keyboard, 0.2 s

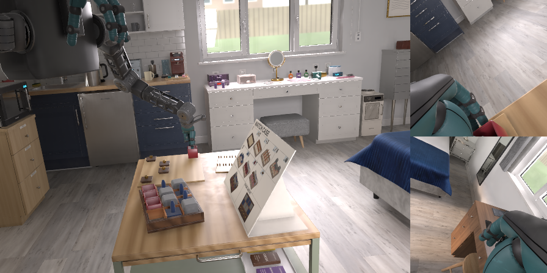R -192 -17 625, 0 100 0, 91 0 -41, 96, tips 15 -12 123, 21 106 124, 4 106 125, -13 107 122. L -105 539 1691, 1 99 -13, 7 -13 -99, 13, tips 15 -33 124, 24 -61 125, 6 -61 126, -10 -40 66. Base. Camera 590, -2 28 96, 100 7 0

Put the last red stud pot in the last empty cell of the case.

L> x6 thumb 0 -5 0 index -1 6 0 middle 0 7 0
